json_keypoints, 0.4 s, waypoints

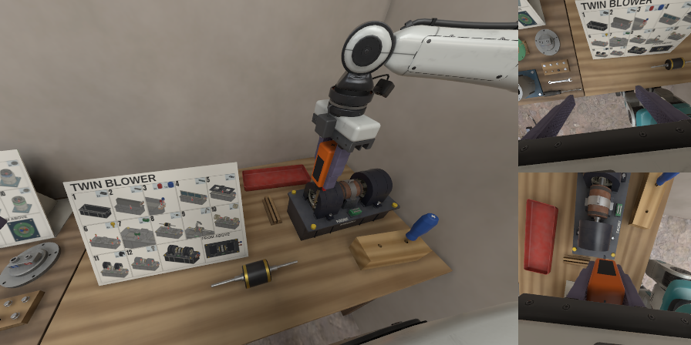R 412 -252 270, -1 -1 -100, -100 -2 1, 42. L 329 321 389, 0 0 -100, 0 -100 0, 128. Base. Camera 151 -20 562, 72 -19 -67, -25 -97 0
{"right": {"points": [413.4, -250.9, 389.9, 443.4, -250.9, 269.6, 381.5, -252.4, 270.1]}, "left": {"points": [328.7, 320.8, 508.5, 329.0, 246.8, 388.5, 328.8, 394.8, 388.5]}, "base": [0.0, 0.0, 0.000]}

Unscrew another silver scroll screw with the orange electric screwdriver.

{"right": {"points": [502.3, -259.1, 390.0, 528.0, -258.6, 270.0, 476.2, -259.8, 270.1]}, "left": {"points": [328.9, 320.3, 507.9, 329.1, 246.2, 387.9, 328.9, 394.2, 387.8]}}
